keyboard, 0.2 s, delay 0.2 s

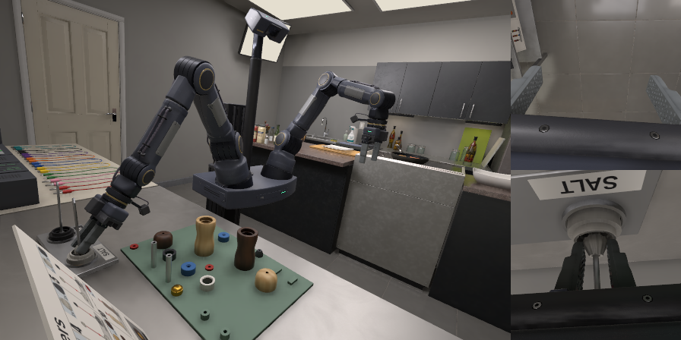R -388 378 551, -40 76 -50, 78 0 -63, 22. L 462 152 964, 0 100 0, 71 0 71, 110. Base. Camera 1291, 3 25 97, 99 -11 0

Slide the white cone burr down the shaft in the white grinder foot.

R> z14
